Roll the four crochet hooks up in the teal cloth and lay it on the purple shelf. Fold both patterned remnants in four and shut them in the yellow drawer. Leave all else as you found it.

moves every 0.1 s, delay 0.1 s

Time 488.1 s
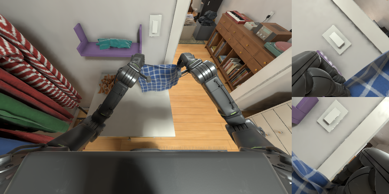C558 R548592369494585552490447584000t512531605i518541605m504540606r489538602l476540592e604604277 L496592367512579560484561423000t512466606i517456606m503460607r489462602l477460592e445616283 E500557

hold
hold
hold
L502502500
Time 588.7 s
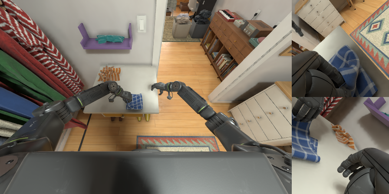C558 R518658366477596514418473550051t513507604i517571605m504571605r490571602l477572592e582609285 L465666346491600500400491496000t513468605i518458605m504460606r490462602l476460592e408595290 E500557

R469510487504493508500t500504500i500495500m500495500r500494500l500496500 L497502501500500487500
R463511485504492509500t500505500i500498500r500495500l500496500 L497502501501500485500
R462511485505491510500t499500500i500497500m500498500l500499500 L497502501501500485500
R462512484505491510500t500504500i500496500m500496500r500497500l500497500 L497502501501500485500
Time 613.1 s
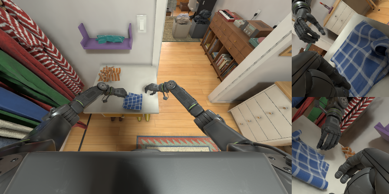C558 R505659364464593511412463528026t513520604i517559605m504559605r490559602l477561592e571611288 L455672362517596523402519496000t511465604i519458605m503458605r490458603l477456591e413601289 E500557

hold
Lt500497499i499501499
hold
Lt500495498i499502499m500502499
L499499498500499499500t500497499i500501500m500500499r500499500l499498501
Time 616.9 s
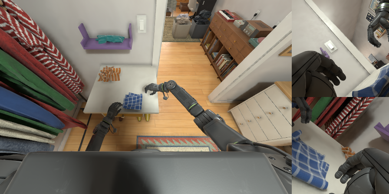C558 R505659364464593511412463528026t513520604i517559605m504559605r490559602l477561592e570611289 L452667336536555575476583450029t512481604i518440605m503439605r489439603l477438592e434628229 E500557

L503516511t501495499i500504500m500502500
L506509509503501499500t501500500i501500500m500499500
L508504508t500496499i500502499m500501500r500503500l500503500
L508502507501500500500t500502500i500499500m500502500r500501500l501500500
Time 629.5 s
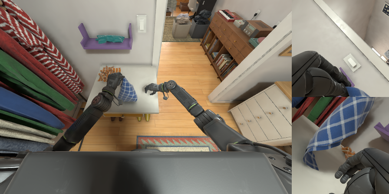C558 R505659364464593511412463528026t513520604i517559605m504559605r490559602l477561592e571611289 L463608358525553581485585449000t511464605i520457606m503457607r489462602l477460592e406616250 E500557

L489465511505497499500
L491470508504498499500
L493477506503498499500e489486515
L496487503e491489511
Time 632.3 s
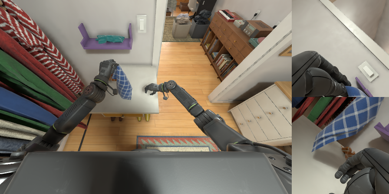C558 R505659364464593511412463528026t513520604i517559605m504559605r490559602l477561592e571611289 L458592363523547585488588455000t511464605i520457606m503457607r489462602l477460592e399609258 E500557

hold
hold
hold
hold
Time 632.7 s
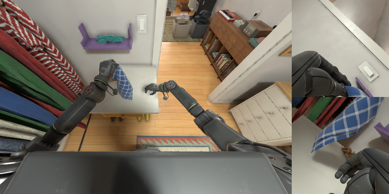C558 R505659364464593511412463528026t513520604i517559605m504559605r490559602l477561592e571611289 L458592363523547585488588455000t511464605i520457606m503457607r489462602l477460592e399609258 E500557

hold
hold
hold
hold
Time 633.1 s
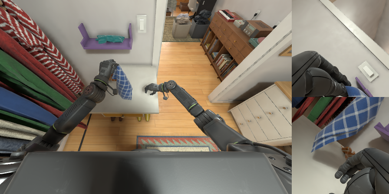C558 R505659364464593511412463528026t513520604i517559605m504559605r490559602l477561592e571611289 L458592363523547585488588455000t511464605i520457606m503457607r489462602l477460592e399609258 E500557

hold
hold
hold
hold
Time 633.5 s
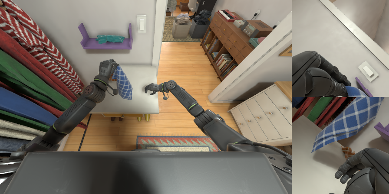C558 R505659364464593511412463528026t513520604i517559605m504559605r490559602l477561592e571611289 L458592363523547585488588455000t511464605i520457606m503457607r489462602l477460592e399609258 E500557

hold
R500500499498501501500t500493500i500506500m500506500r500506500l500506500 L501499499
R499499498495503503500i500507500m500507500r500507500 L501498499500502500500
R498498498490505505500 L501496500500503500500
R497497497487507506500 L500495501501505500500e489488508
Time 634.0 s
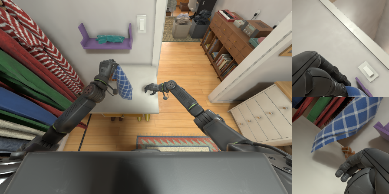C558 R505659364463593509412462530035t513516604i517563605m504563605r490564603l477566592e570611289 L458592363523547585488588455000t511464605i520457606m503457607r489462602l477460592e399609258 E500557

R496496497485508507500l500501500 L500494501501505499500e488486509
R496496496485508507500 L500494501501506500500e488485508
R496496496484508507500 L500493501501506500500e489485508
R496497496484508507500 L501493501501506500500e490485508
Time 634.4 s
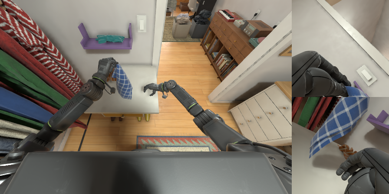C558 R503657362457590497419462544040t513514604i517566605m504566605r490566602l477568592e570611289 L458589364528546584486589456000t511464605i520457606m503457607r489462602l477460592e395605260 E500557

R496497496484508507500 L501493501501505499500e490486508
R496497496484508507500 L500493501501505499500e491486507
R496497495484508507500 L500494501501506499500e492487507
R496497495485508508500 L500494501501506500500
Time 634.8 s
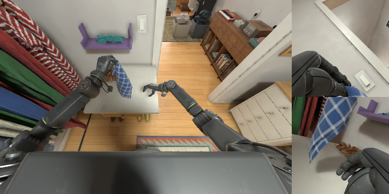C558 R501656361449585485427466559040t513514604i517566605m504566605r490566602l477568592e569611289 L458587365534545583484589458000t511464605i520457606m503457607r489462602l477460592e392601262 E500557

R496497496485508508500 L501494501501506500500
R496498496485508508500 L501493501501505500500
R494499497486508510500 L500493501501505500500
R491500497487508512500 L500494501501506500500e494489506
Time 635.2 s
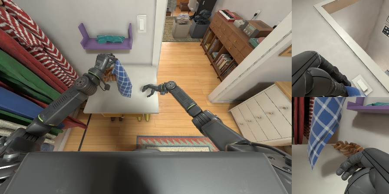C558 R499654359438574474437473573040t513514604i517566605m504566605r490566602l477568592e568612288 L458584366540544580481590461000t511464605i520457606m503457607r489462602l477460592e390598263 E500557

R489500497488507513500 L500494501501506499500
R488500497489507513500 L500493501501506499500
R488500497489507513500 L500493501501505499500
R488500497488508513500 L501493501501505500500
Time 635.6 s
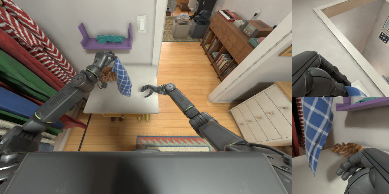C558 R495654358427562470446476581040t513514604i517566605m504566605r490566602l477568592e565614287 L458582366546543578479590463000t511464605i520457606m503457607r489462602l477460592e389596264 E500557

R488500497488508514500 L501493501501505500500
R488501497489508514500 L501494501501506500500
R488501497489507514500 L500494501501506500500
R488501497489507513500 L500494501501506500500
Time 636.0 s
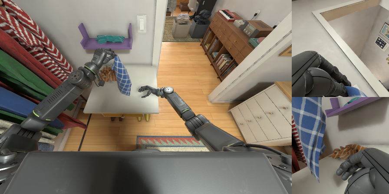C558 R490653358416545470458480588040t513514604i517566605m504566605r490566602l477568592e560616285 L458579367551542575477591465000t511464605i520457606m503457607r489462602l477460592e389595265 E500557

R487500496488507513500 L500493501501505499500
R488501496489508513500 L501493501501505499500
R490500497491507511500 L501494501501505500500
R493501497493505509500 L501496501
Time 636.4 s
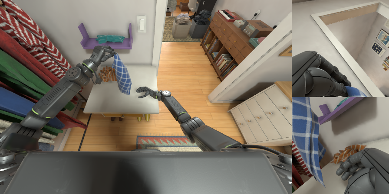C558 R485652357408527473468487594040t513514604i517566605m504566605r490566602l477568592e555618282 L458577368556541572475591468000t511464605i520457606m503457607r489462602l477460592e390595267 E500557

L501498500500502500500
R498501499498501503500
hold
hold
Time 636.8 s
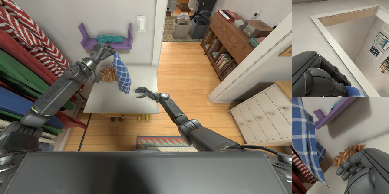C558 R483652356405518475473491596040t513514604i517566605m504566605r490566602l477568592e553619281 L458576368558541570474591469000t511464605i520457606m503457607r489462602l477460592e390594268 E500557

hold
hold
hold
hold
L502500498
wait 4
R497501500499501501500t500502500i500497500m500497500r500497500l500499500
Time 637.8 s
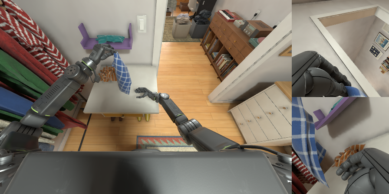C558 R483652356405517475474491596040t513514604i517566605m504566605r490566602l477568592e552619281 L458575368558541570474591469000t511464605i520457606m503457607r489462602l477460592e390594268 E500557

R492502501498503501500t500504500i500495500m500495500r500495500l500497500
R485503503497504503500t500504500m500495500r500495500e489497504
R480504504497505504500t500501500i500499500m500499500r500496500l500496500e486495506
R478503504497505504500t500504500i500498500m500499500l500496500e484493508
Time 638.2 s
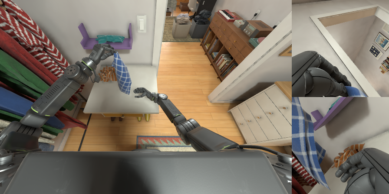C558 R479652357404514478477493597032t513517604i517561605m504561605r490561603l477565592e550619281 L458575368558541570474591469000t511464605i520457606m503457607r489462602l477460592e389594268 E500557

R478503503498505503500t500500501m500499500l500500499e484493508
R479503502t500501500i500499500l500499500e486492509
R481502501t500506499i500497500m500497500e488492510
R485502500t500502500i500499500m500499500e490493509
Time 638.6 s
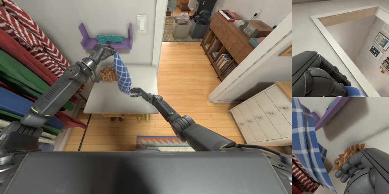C558 R471653358402510483482495598028t513519604i517560605m504560605r490560603l477563592e543616285 L458575368558541570474591469000t511464605i520457606m503457607r489462602l477460592e390594268 E500557

R489501500t500506499i500497500m500499500
R494501500t500498500i500501500m500501500
hold
hold
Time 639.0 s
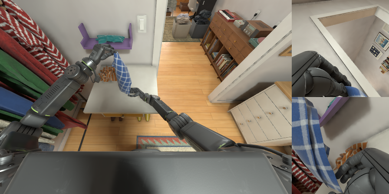C558 R468653359402511483482495598025t513522604i517558605m504559605r490560603l477562592e541614286 L458575368558541570474591469000t511464605i520457606m503457607r489462602l477460592e390594268 E500557

Rt500498501
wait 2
R500501499t500505500i500496500m500495500r500494500l500496500
Rt500506500
Rt500506500i500496500m500495500r500494500l500495500
Rt500505500i500496500m500495500r500494500l500495500
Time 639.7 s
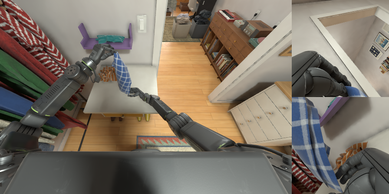C558 R467653359402511483482495598022t513522605i517557605m504556605r490556603l477559592e541614286 L458575368558541570474591469000t511464605i520457606m503457607r489462602l477460592e390594268 E500557

Rt500505500i500496500m500495500r500494500l500494500
Rt500505500i500496500m500495500r500494499l500494500
Rt500505500i500495500m500495500r500494499l500494500
Rt500505500i500495500m500495500r500494500l500494500
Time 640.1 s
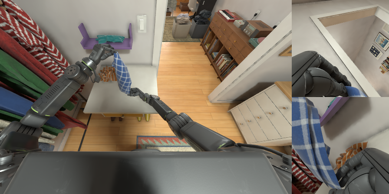C558 R467653359402511483482495598009t513529605i517552605m504550605r490548602l477552592e541614286 L458575368558541570474591469000t511464605i520457606m503457607r489462602l477460592e390594268 E500557

Rt500505500i500495500m500495500l500494500
Rt500506500i500495500m500495500r500497500l500495500
Ri500495500m500496500
Rt500507500i500494500m500494500r500495500l501494499
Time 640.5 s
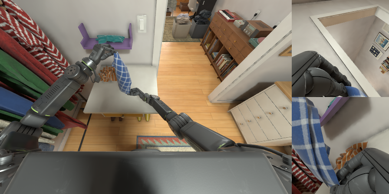C558 R467653359402511483482495598000t513534605i517547606m504545606r490543602l476545592e541614286 L458575368558541570474591469000t511464605i520457606m503457607r489462602l477460592e390594268 E500557

Ri500493499m500494500
Ri500492498m500494499
Rt500512497m500495498l500499500
Rt501517495i499491497m500494497
